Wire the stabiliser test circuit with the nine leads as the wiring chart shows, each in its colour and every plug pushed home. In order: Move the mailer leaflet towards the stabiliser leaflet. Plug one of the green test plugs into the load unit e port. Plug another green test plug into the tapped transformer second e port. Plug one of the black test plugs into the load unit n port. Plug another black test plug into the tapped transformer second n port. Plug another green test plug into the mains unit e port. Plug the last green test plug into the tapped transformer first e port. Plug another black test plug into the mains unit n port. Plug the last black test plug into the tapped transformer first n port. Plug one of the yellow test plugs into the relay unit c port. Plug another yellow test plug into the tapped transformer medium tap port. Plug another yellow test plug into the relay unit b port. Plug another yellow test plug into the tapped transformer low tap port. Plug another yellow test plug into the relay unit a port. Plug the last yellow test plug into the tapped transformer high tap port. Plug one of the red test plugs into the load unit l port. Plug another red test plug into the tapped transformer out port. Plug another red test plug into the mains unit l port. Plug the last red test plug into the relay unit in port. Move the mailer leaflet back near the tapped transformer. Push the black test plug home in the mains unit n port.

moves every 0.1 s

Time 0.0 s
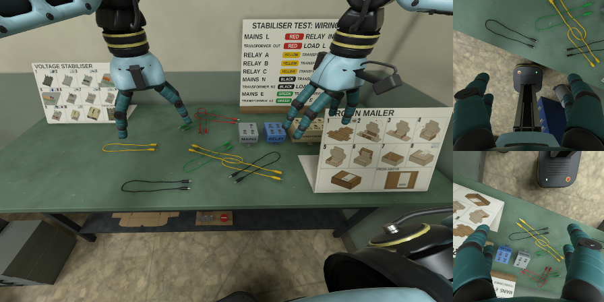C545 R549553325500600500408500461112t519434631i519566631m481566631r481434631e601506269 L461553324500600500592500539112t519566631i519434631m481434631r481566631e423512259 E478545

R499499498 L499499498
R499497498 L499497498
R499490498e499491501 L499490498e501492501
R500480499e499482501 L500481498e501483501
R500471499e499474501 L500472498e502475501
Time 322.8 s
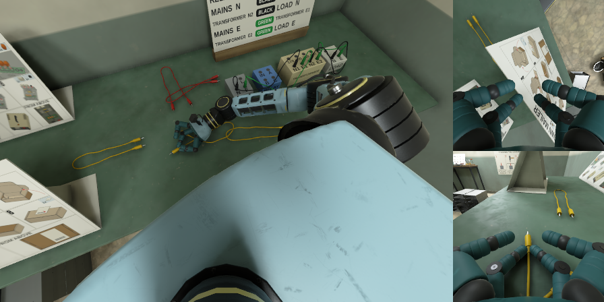C568 R456639310421529446444500583033t519476609i519524609m481509630r481491629e565588323 L371564256500600500488500401032t519524609i519476609m481483631r481517631e385538187 E460568

R501487499
R501472500
R501450500
R501433500500501500500
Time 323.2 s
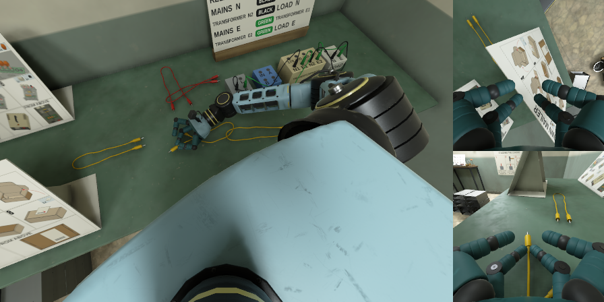C568 R456635310421529446444500583033t519476609i519524609m481509630r481491629e568584325 L371564256501600500488500401032t519524609i519476609m481483631r481517631e385538187 E460568

R501421500500502500500
R501415501e519457515
R502412501499503501500e517456513
R502411501499504501500e516456510
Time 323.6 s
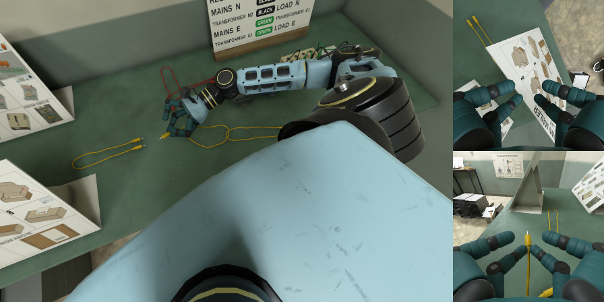C568 R456607311420530449446500584033t519476609i519524609m481509630r481491629e574571330 L371564256501600500488500401032t519524609i519476609m481483631r481517631e385538187 E460568

R502410502499505501500
R502410502499506501500
R503410503499507501500
R503410504500508501500
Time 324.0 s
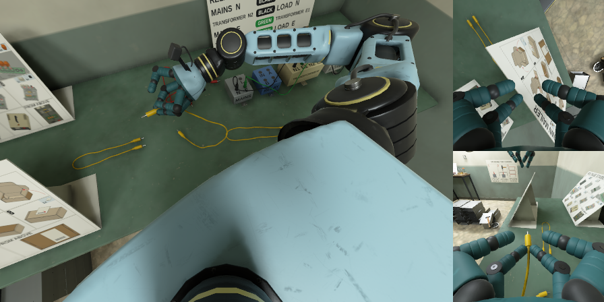C568 R456579312416530454452500588033t519476609i519524609m481509630r481491629e579558332 L371564256500600500488500401032t519524609i519476609m481483631r481517631e385538187 E460568

R503410504500508501500
R503410505500509501500
R505410506499511501500
R508411508499513501500
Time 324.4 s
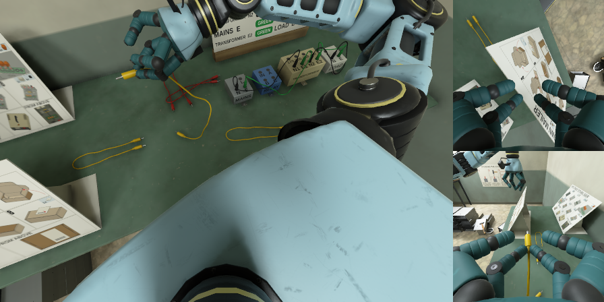C568 R457552314412530463461500592033t519476609i519524609m481509630r481491629e581550332 L371564256500600500488500401032t519524609i519476609m481483631r481517631e385538187 E460568

R515412510500516501500
R523415512500518501500
R534421516500522502500
R545428519500525502500
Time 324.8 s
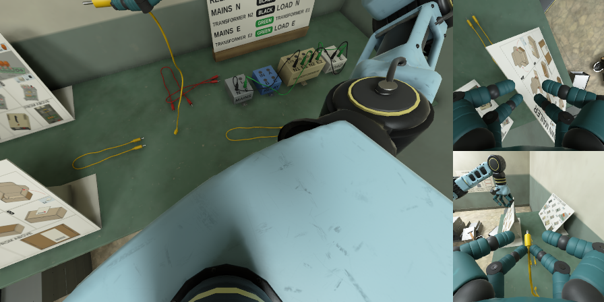C568 R463525319407530480479500598033t519476609i519524609m481509630r481491629e583543331 L371564256501600500488500401032t519524609i519476609m481483631r481517631e385538187 E460568

R557440523500529502500
R567451525500531501500e540489461
R574466527500532501500e545496448
R579477527500532500500
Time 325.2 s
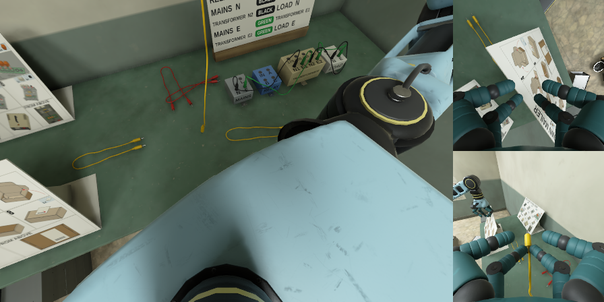C568 R479509326404529506506499600033t519476609i519524609m481509630r481491629e594539319 L371564256501600500488500401032t519524609i519476609m481483631r481517631e385538187 E460568

R581488528500532500500
R582494528499532500500
R582498528499532500500
R582500528500531500500
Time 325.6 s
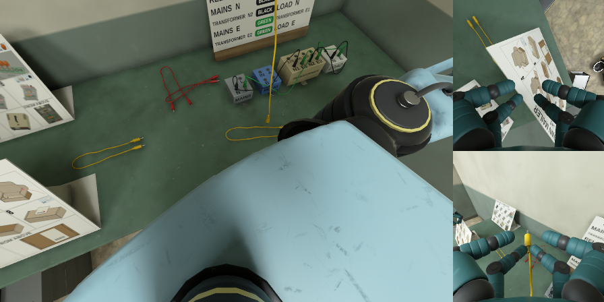C567 R507504338414528542544500590033t519476609i519524609m481509630r481491629e607542298 L371564257501600500488500401032t519524609i519476609m481483631r481517631e385538187 E460568

R583501529500531499500
R583501529500530499500
R583501529499530499500e504511457
R583501529499530499500e502513469
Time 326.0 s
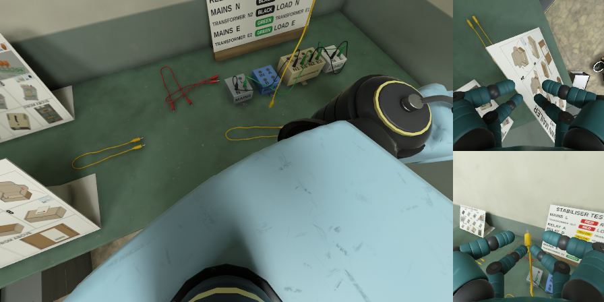C567 R533505348431528567570500571033t519476609i519524609m481509630r481491629e610547280 L371564257501600500488500401032t519524609i519476609m481483631r481517631e385538188 E460568

R583501529500530499500e499513484
R583501530500529499500e499514492
R583501530500529499500e499513497
R583501530499528499500e499509503
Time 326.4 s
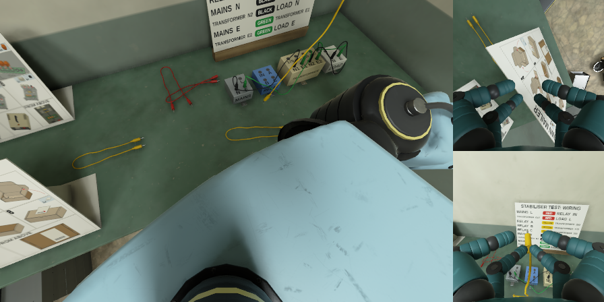C567 R555505357452528583586501550033t519476609i519524609m481509630r481491629e610551276 L371564257501600500488500401032t519524609i519476609m481483631r481517631e385538188 E460568

R583501530499528499500e500504499
R582502530499528499500e500497497
R582504530500528499500e500496498
R582508530500528499500e500501503
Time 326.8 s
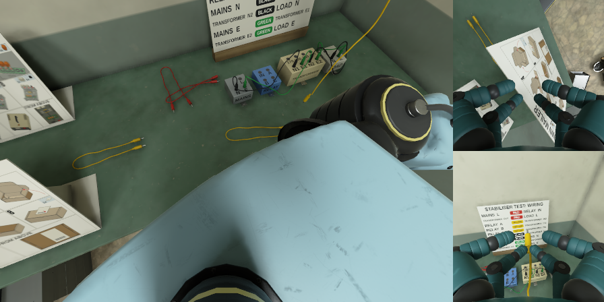C567 R585505369481529594598501520033t519476609i519524609m481509630r481491629e610553276 L371564257500600500488500401032t519524609i519476609m481483631r481517631e385538187 E460568

R580515530500528499500e500503503
R575525528499526499500
R558543521498520498500e498516491
R535560512496512498500e494533490
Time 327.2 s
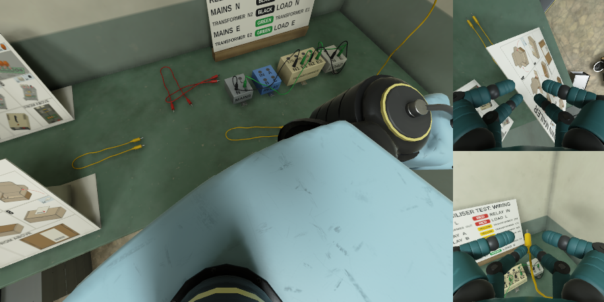C568 R609512378507529595600501493033t519476609i519524609m481509630r481491629e610554276 L371564257500600500488500401032t519524609i519476609m481483631r481517631e385538187 E460568

R505569500491501499500e491542492
R479571490485491500500e489542496
R459567483479483500500e490532498
R448562479475478499500e494517498
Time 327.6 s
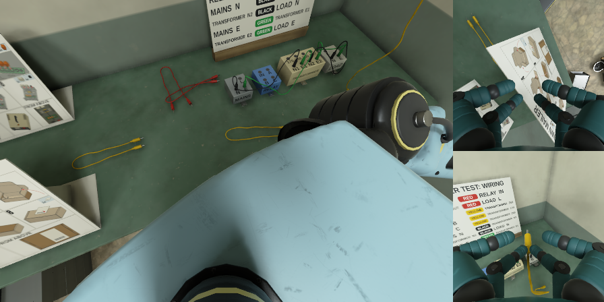C568 R607534377504540591600500496033t519476609i519524609m481509630r481491629e607567274 L371564257500600500488500401032t519524609i519476609m481483631r481517631e384538188 E460568

R442557478472476497500e499503499
R439554477470474495500e503493501
R437553480469472492500e505484511
R436553485467470490500
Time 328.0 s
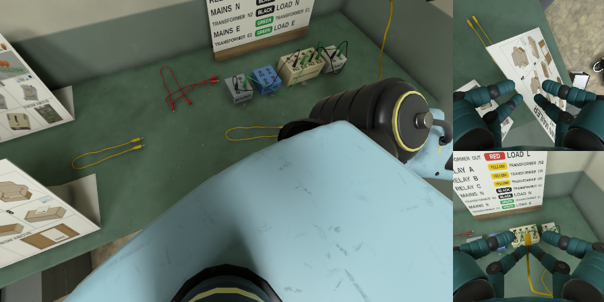C567 R588552370485566574597497522033t519476609i519524609m481509630r481491629e607567274 L371564257500600500488500401032t519524609i519476609m481483631r481517631e385538188 E460568

R437554494466469487500e509465532
R439554502466469484500
R442554511467468480500
R446553519469468478500
